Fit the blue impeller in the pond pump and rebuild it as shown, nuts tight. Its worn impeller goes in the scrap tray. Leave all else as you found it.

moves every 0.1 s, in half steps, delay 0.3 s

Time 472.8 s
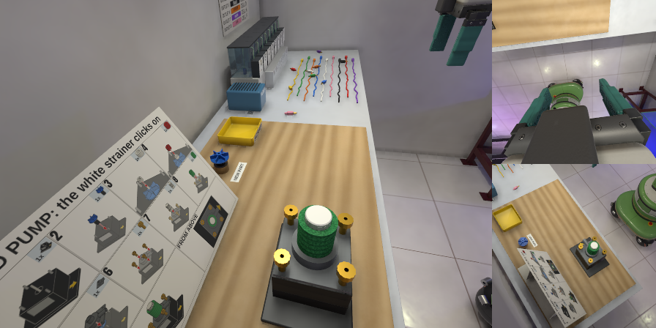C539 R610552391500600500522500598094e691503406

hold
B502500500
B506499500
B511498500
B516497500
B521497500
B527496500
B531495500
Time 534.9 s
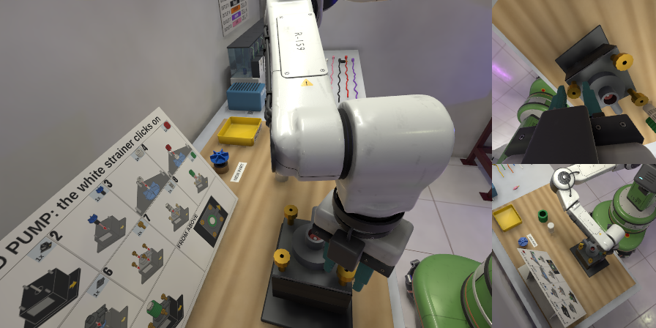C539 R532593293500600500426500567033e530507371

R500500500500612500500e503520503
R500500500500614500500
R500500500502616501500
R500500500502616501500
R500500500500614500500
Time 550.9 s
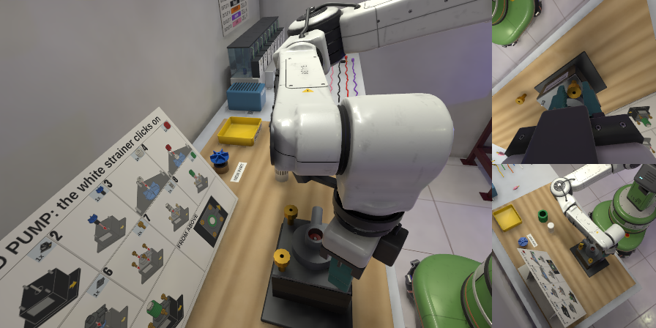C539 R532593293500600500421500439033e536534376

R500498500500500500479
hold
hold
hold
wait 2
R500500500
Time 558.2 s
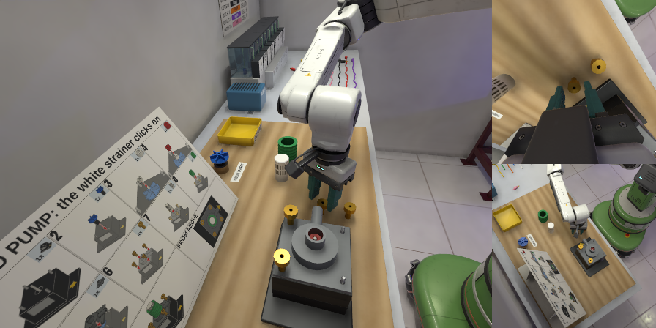C539 R539611345500600500561500421039e571527417

R469432468502602501500e468510478
R463438461502602501500
R457448453500602500500
R452456451500602500500
R449466448500602500500
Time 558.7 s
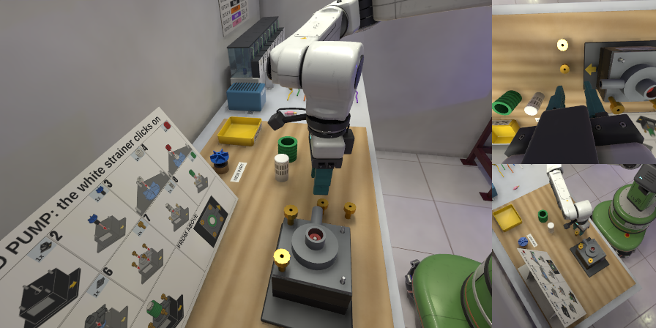C539 R533592340500600500477500403039e568526415

R447476445500600500500
R456494452500588500500
R466508464500570500500
R481516481500540500500
R493518491
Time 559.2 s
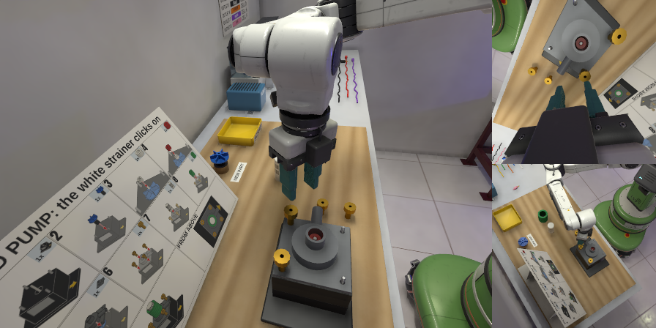C539 R520583326500600500409500458039e554529403

R500512500499502502500
hold
hold
hold
hold
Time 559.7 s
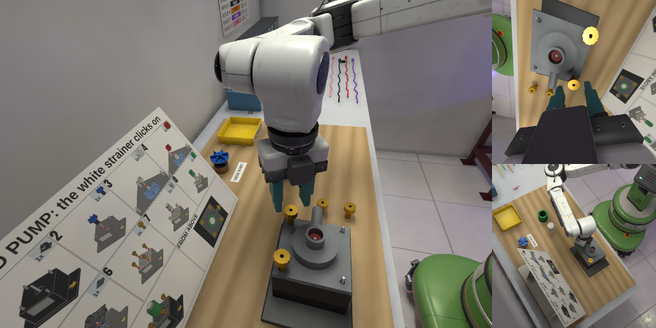C539 R517586323500600500402500482039e550532398

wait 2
R500512500
R500526500
R501534498
R501532498
R500520500
hold
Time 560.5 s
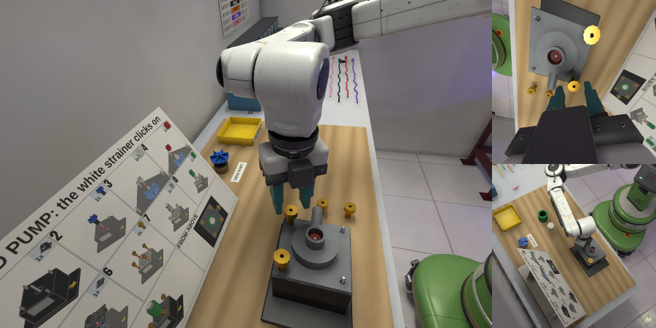C539 R517590323500600500402500482039e551534398

hold
R500500500500500500472
hold
hold
hold
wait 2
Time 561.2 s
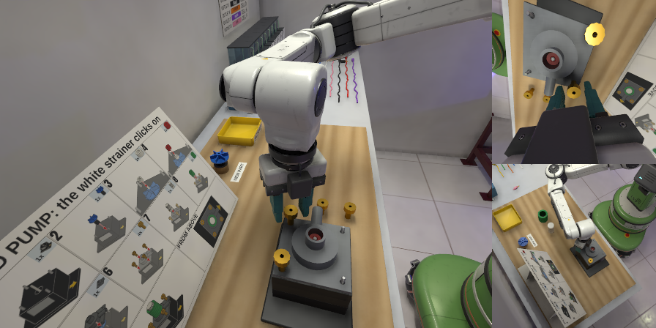C539 R516594323500600500402500482038e551536398

hold
hold
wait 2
R501498498500454500500
R501498498500408500500
R501498498500386500500e490470503
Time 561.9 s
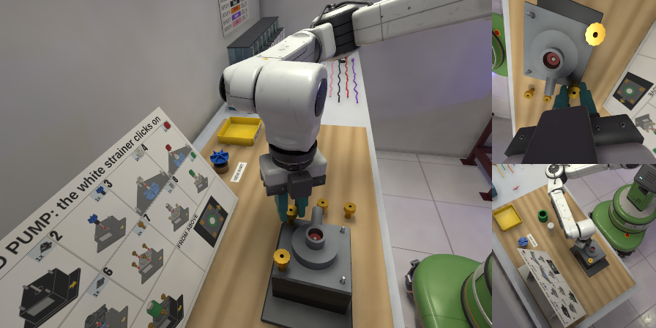C539 R517594323500600500402500482023e551536398

R500498500500386500500
R500498500500386500500
R500498500500384500500
R500498500500384500500
R500498500500386500500e494478500
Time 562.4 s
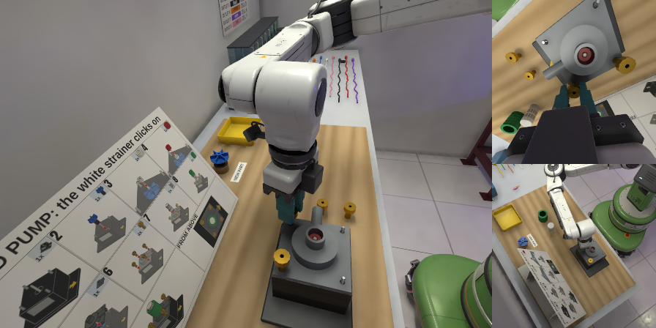C539 R517593323500600500448500415023e550530398

R500498500500386500500
R502498501500384500500
R502498501500384500500
R502498501500386500500
R500498500500386500500
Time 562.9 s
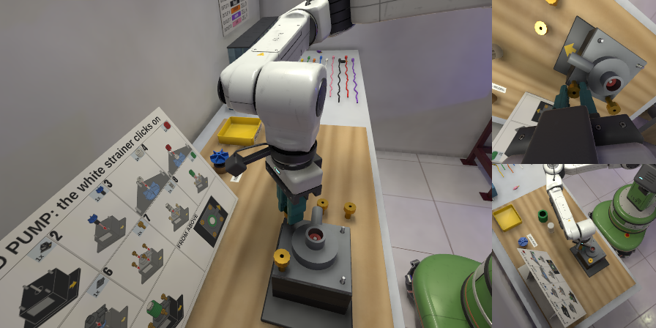C539 R517593323500600500547500412023e547523398

R500498500500384500500e496484499
R499498502500384500500
R499498502500386500500
R499498502500386500500
R499498502500386500500
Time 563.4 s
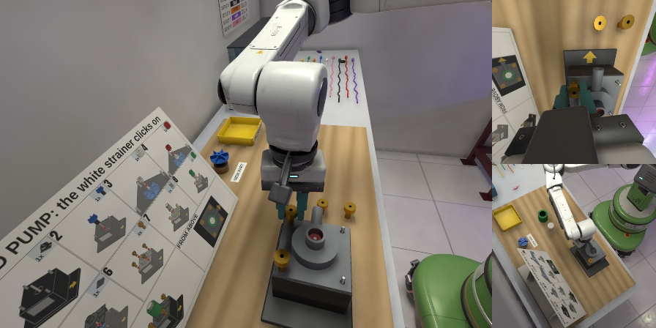C539 R517593323500600500600500497023e546517398

R499498502500384500500
R499498502500384500500e497488497
R497498501500386500500
R497498501500386500500
R497498501500386500500
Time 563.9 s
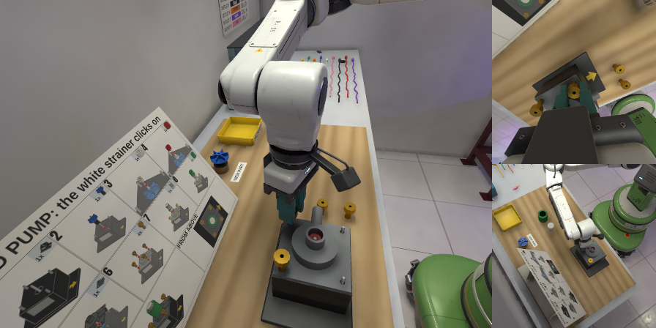C539 R517593323500600500553500585023e545512397

R498498499500392500500
R498498499500430500500
hold
hold
hold
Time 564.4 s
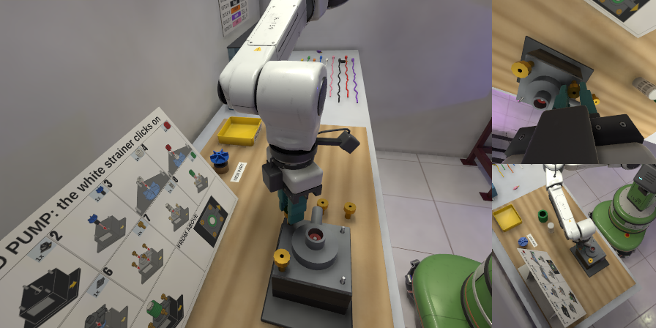C539 R517593323500600500456500590023e544509396

R498498499500500500510
hold
hold
hold
hold
hold
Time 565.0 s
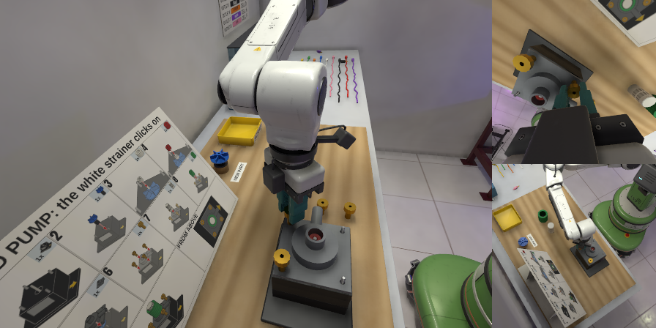C539 R517593323500600500454500589026e544509396

R500500500500526500500
R500500500500570500500e504512506
R500500500500602500500
R502500501500614500500
R502500501502616501500
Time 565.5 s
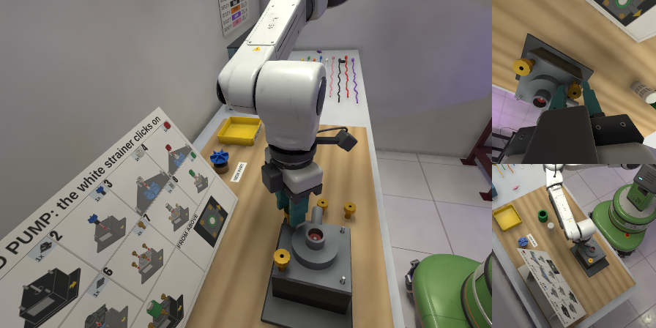C539 R517593323500600500466500594033e544509396

R500498500502616501500
R500498500500614500500e505520504
R500500500500614500500
R500500500500614500500
R500500500500614500500
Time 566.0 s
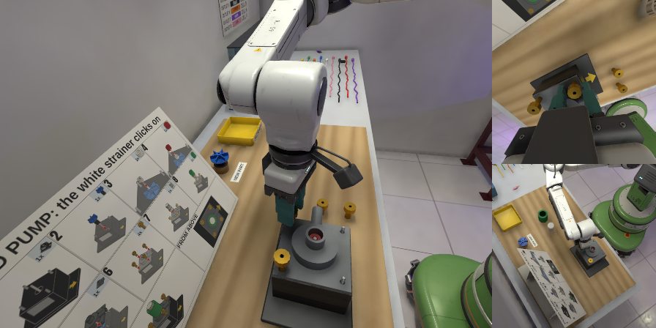C539 R517593323500600501563499578033e545512397

R502500501499616502500
R501498498499616502500
R500498500500614500500e506522502
R500500500500614500500
R500500500500614500500
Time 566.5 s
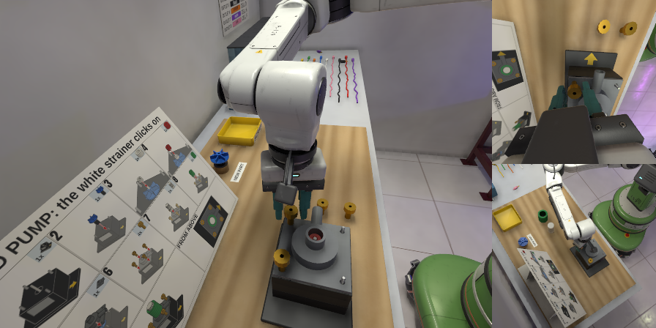C539 R517593323500600500599500485033e546517398

R500498500500614500500
R502500501500616500500
R502500501502616501500e506528500
R501500498500614500500
R501500498500614500500
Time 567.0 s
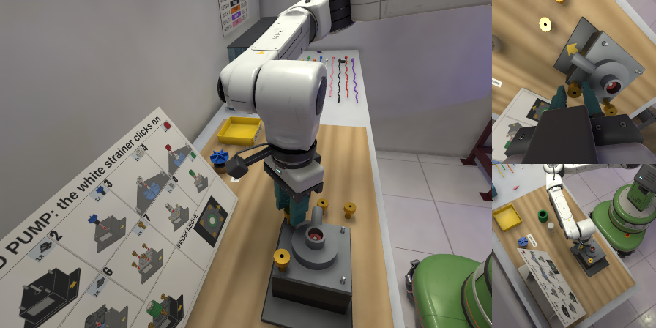C539 R516593323500600500537500407033e547522398

R500498500500616500500
R500498500500616500500
R500500500500614500500
R500500500500614500500
R500500500500590500500
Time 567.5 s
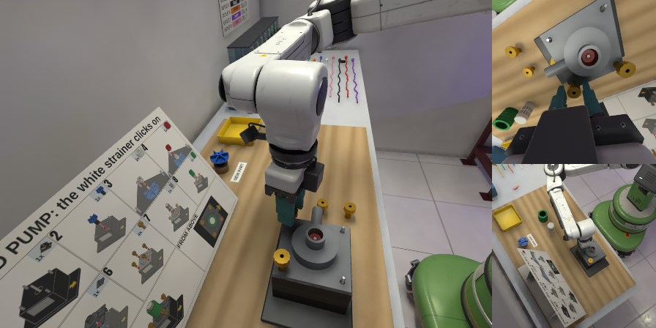C539 R517593323500600500438500422033e549529398

R500498500500546500500
hold
hold
R500500500500500500478
hold
